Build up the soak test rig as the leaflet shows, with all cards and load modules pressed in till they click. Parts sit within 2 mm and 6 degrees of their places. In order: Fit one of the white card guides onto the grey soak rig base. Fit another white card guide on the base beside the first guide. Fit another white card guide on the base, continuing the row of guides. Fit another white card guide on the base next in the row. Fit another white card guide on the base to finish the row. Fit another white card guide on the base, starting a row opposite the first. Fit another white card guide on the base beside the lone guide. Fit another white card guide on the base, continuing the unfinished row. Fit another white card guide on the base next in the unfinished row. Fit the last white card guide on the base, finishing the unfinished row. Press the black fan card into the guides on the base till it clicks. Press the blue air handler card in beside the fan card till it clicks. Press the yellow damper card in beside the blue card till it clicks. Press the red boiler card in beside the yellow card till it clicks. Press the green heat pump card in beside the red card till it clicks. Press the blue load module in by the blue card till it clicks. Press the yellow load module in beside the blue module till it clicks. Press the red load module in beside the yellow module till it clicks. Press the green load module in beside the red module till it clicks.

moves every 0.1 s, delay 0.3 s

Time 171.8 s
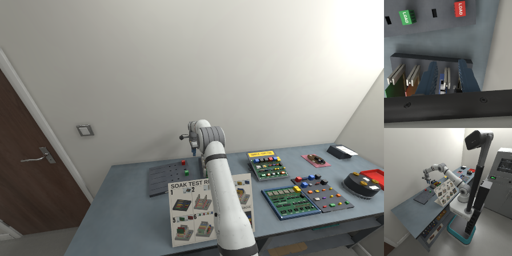C529 R500661439500600499474501597032e518567353

R480530502
R491523501
R498511500
hold
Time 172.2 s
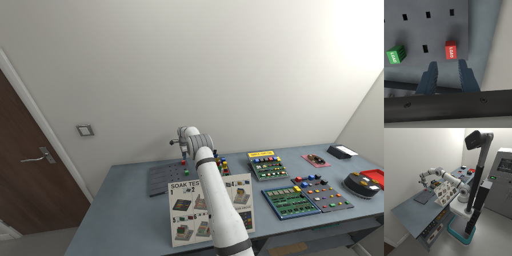C529 R484673440500600499471501596032e508578357

R500499500
hold
R500501500
R501508501
R501515502
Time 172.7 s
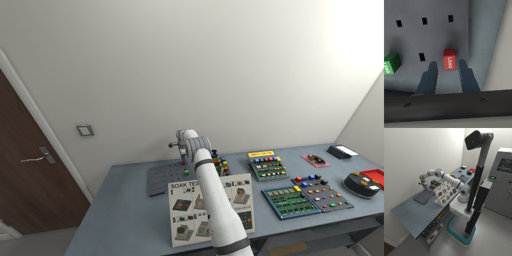C529 R482677441500600500471500596032e506582358

R501519502
R500517500
R500510499
R500505499
